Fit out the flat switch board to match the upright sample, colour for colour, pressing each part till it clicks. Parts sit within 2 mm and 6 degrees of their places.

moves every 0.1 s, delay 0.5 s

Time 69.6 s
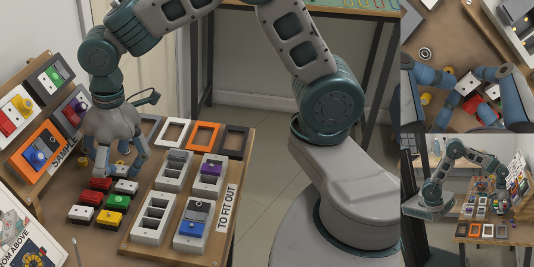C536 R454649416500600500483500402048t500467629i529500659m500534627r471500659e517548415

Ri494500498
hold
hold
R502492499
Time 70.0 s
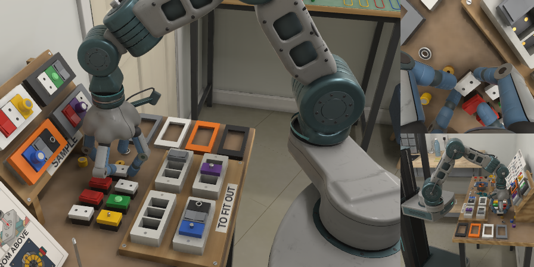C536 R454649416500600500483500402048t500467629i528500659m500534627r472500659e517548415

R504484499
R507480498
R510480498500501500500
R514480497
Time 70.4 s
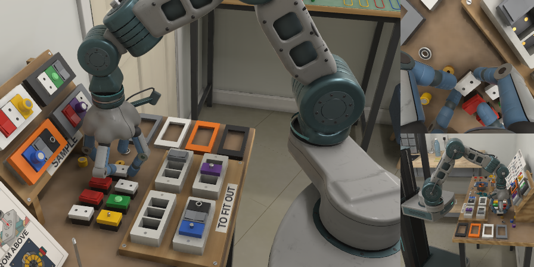C536 R454649416500600500483500402048t500467629i528500659m500534627r473500659e517548415

R519481495500502500500
R531485491500502500500
R541489489500502499500
R544494489500503499500
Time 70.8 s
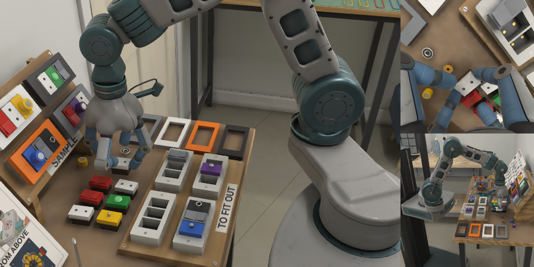C536 R457643416500600500483500402048t500467629i528500659m500534627r473500659e521546415

R539499490
R528502492
R518502495
R508502497
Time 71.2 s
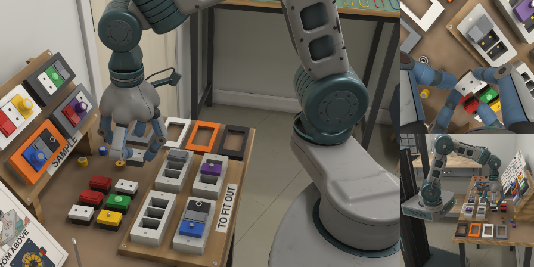C536 R467636413499600501480501402048t500467629i528500659m500534627r473500659e531542415

hold
hold
hold
R500504500499501500500
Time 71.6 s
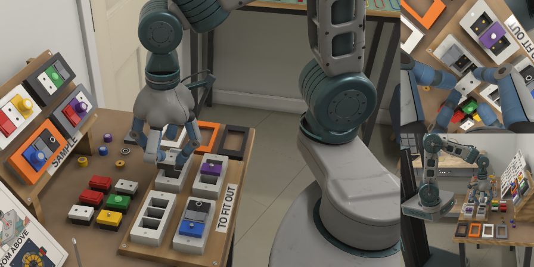C536 R481635409499600501478501403048t500467629i528500659m500534627r473500659e546539415

R500508500499501499500
R500510501
R500510501
R500511500
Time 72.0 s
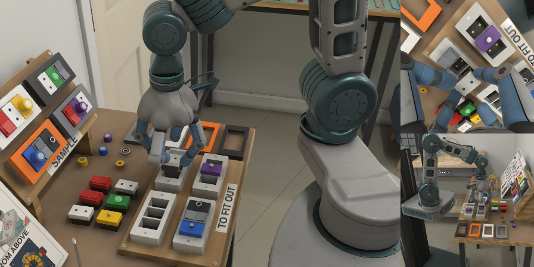C536 R483636409500600501478501403048t500467629i528500659m500534627r473500659e547538415

R500511500
R500507500
hold
hold
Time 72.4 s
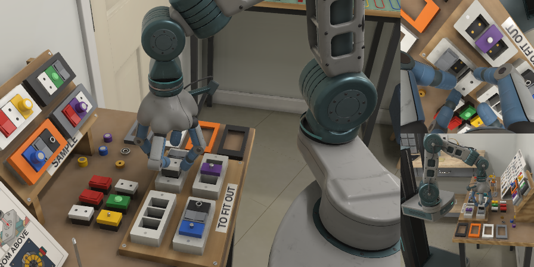C536 R483639409501600500477500403048t500467629i528500659m500534627r473500659e545539415

hold
Ri503500500r497500500
hold
hold
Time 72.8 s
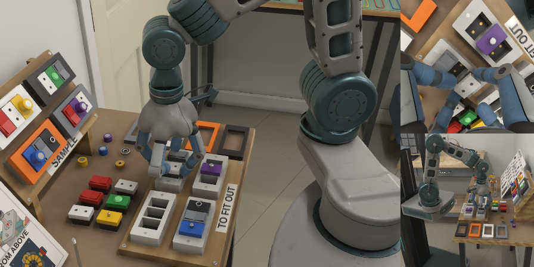C536 R482642409501600500477500403048t500467629i527500659m500534627r473500659e543539415

Ri503500500r497500500
R500500500i503500499
Rr497500499
Rr497500499
Rr498500499
Rr500500499
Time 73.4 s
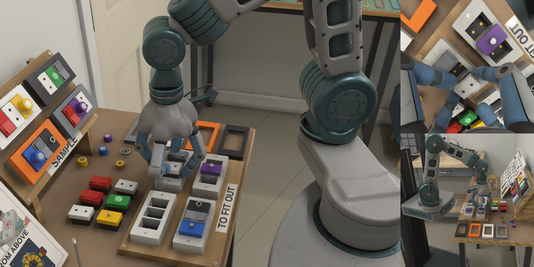C536 R483642409501600500477500403048t500467629i530500659m500534627r470500659e543539415

hold
hold
R500490500
R498481500
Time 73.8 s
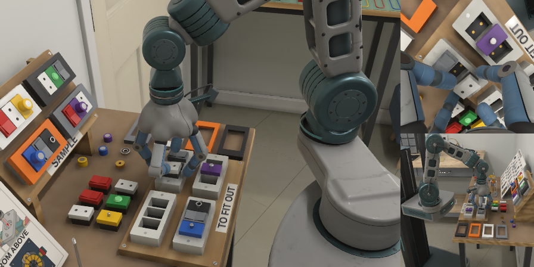C536 R483642409501600500477500403048t500467629i533500658m500534627r467500658e543539415

R488484502500500501500
R479494505500499501500
R480501505
R487503503
R492509501i490500497
R495515501i483500495
